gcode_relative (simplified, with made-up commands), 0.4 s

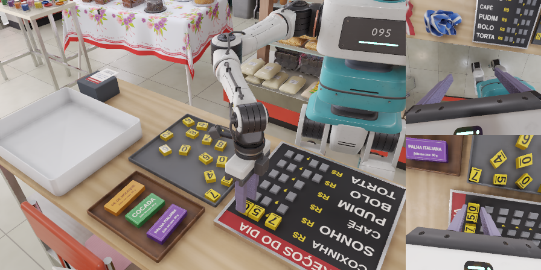R 592 -249 898, 1 0 -100, -96 26 -1, 41. L 266 158 1159, 0 0 -100, 0 -100 0, 128. Base. Camera 1171 -112 1573, -73 -31 -61, -36 93 -5

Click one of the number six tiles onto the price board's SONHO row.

T1 G91 G1 X-20.1 Y-40.3 Z13.1 A-0.1 B0.1 C9.5 S44.3
